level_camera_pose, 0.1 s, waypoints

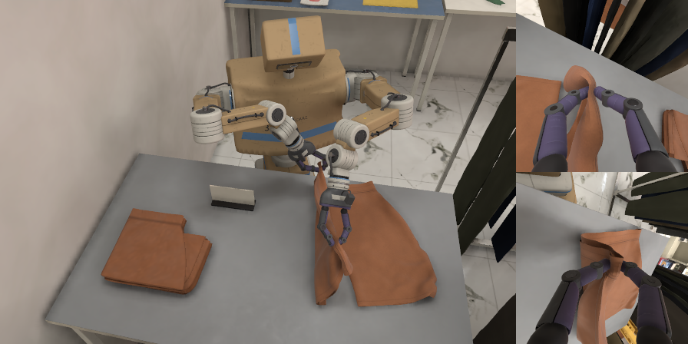R 163 1051 951, 50 87 1, 87 -50 2, 1, tips 0 6 142, 0 23 145. L 160 957 599, -17 63 -76, -92 -37 -10, 0, tips 0 -5 143, 0 -22 145. Base. Camera 1177, -3 74 67, 100 4 0
R541763488550587501587450502001t500500500i500500500 L540739400483563424408463490000t500500500i500500500 B500500500

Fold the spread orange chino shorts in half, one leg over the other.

R536763486549587498587451497000t500517487i500466484 L531739398484562423408463490000t500493496i500515495 B498504528
